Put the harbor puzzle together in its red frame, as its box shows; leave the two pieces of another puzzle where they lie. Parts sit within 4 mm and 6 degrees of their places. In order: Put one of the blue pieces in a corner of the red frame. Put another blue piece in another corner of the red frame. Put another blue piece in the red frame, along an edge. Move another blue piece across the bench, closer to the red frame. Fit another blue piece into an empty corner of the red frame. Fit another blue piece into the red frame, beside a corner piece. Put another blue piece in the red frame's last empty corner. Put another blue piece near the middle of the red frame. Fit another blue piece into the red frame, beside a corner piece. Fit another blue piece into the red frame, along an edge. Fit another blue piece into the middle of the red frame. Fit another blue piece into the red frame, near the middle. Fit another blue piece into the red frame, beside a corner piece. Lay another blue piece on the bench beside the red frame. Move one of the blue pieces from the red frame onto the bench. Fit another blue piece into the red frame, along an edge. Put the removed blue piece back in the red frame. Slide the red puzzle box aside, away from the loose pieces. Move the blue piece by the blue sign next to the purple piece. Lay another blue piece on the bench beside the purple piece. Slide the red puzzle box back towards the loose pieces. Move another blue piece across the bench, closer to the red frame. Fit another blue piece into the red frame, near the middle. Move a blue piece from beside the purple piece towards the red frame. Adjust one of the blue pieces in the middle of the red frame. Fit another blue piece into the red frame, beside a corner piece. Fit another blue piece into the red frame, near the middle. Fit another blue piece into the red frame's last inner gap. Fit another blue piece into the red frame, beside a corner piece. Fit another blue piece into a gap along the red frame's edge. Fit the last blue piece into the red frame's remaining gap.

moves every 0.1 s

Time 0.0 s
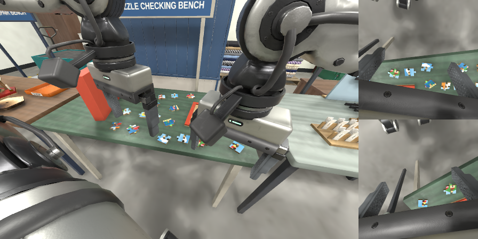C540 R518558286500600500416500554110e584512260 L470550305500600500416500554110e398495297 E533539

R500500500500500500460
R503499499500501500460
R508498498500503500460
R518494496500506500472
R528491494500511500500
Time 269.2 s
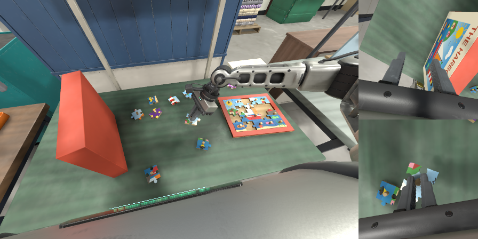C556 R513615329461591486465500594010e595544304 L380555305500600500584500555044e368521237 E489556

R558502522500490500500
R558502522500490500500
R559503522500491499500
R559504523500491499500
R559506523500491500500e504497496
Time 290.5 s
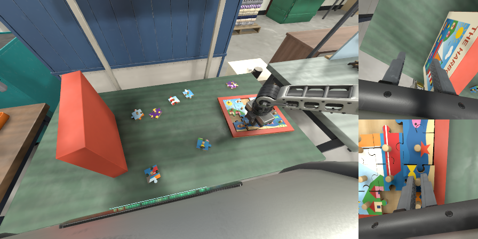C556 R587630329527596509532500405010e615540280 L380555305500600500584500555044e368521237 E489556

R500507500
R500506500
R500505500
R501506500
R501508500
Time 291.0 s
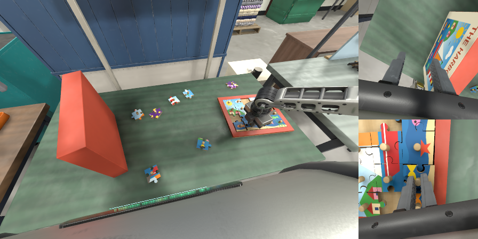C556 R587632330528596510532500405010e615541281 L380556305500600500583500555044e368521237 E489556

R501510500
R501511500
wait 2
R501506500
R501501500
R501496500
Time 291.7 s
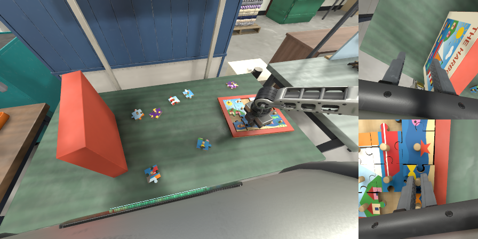C556 R587632329528596510532500405010e615541281 L380556305500600500583500555044e368521237 E489556

R501493500
R500493500
hold
hold
hold
hold
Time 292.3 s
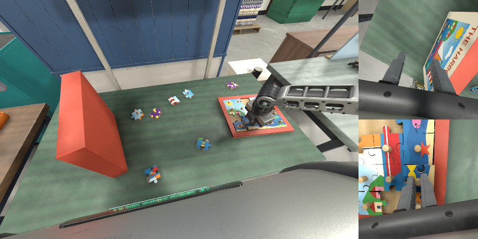C556 R587630329527596509532500405010e616540280 L380555305500600500584500555044e368521237 E489556

R499503500
R498506500
R499507500
R500506500
R500505500
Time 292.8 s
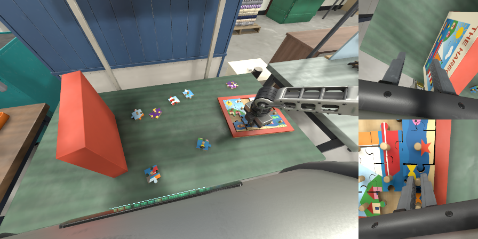C556 R587632330527596510532500405010e615541281 L380555305500600500584500555044e368521237 E489556

R500506500
R500509500
R500511500
hold
hold
R500506499
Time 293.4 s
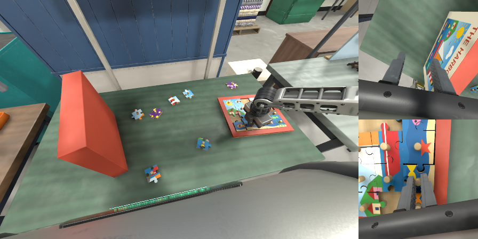C556 R587632330528595510532501405010e615542282 L381556305500600500584500555044e368521237 E489556

R500501499
R500497500
R500493500
R500493500
hold
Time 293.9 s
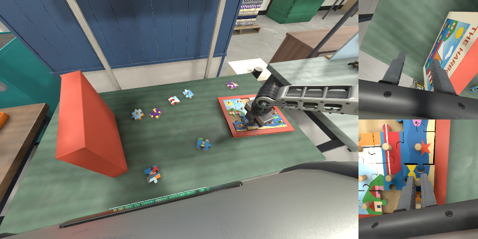C556 R587630330527596510532500405010e615541280 L380555305500600500583500555044e368521237 E489556

R500499500
hold
hold
hold
R500504499500501499500
R501507499501502498500
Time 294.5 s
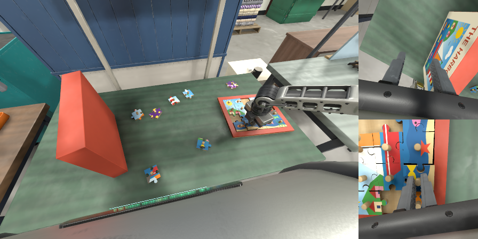C556 R587631329528595509531500405010e615541280 L380555305500600500584500555044e368521237 E489556

R501507499
R500505500
R500505500
R500507500
R500509500
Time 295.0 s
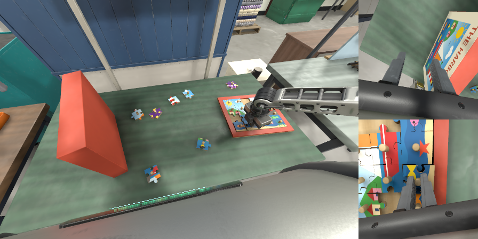C556 R587632330529595510530501405010e615542281 L381556305500600500584500555044e368521237 E489556

R500511500
hold
hold
R500506500
R500501500
R500497500
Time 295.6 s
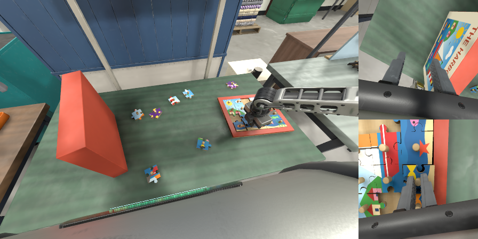C556 R587632329529595510530500405010e615542281 L380556305500600500583500555044e368521237 E489556

R500494500
R500494500
R500496500
hold
hold
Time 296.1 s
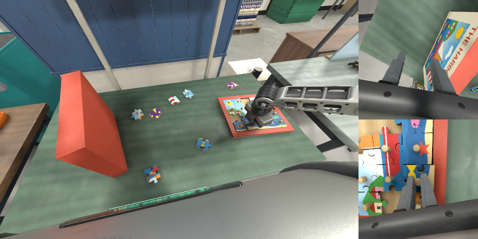C556 R587630329529595510530501405010e615541280 L380555305500600500584500555044e368521237 E489556

hold
R500504501
R500507502
R500507501
R500505500e497500505
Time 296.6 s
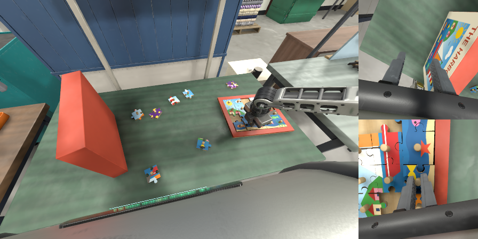C556 R587632330529595510530501405010e615542281 L380555305500600500584500555044e368521237 E489556

R500505500
R500507500
R500509500
R500511500
hold
hold
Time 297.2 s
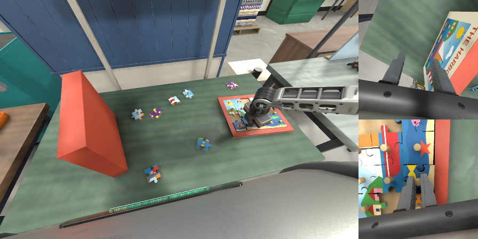C556 R588632330530595510530501405010e615541283 L381556305500600500584500555044e368521237 E489556

R500506500
R500501500
R500497500
R500494500
R500494500
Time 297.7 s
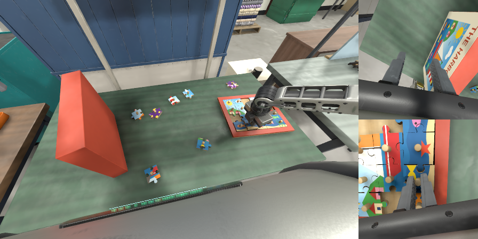C556 R587631330529595510530501405010e615541281 L380555305500600500583500555044e368521237 E489556

R500497500
R500499500
hold
hold
hold
R500494500
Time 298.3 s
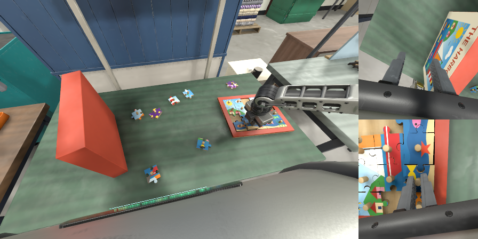C556 R587630330529595510530501405010e615540281 L380555305500600500584500555044e368521237 E489556

R499487500500498500500
R495480503500485500500
R490478507499469499500
R486484510499458500500
R483492511500452500500
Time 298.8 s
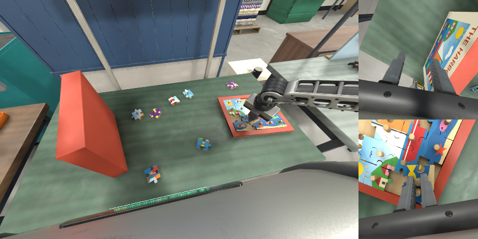C556 R583621332524595519564500423010e617537277 L380555305500600500584500555044e368521237 E489556

R481497509500450500500
R481499506500449500500
R482500502500449500500
R483500497500449501500
R484500493499449501500
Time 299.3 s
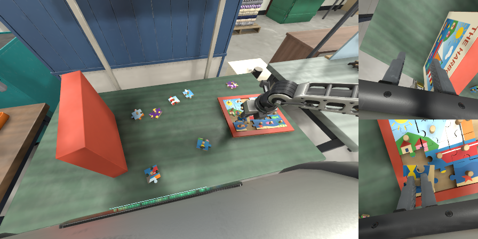C556 R573620334495595530599500514010e620536271 L380555305500600500584500555044e368521237 E489556

R486500492500449500500
R487501491500449500500
R488501490500449500500
R488500489500449500500
R489500488500449500500e498499510
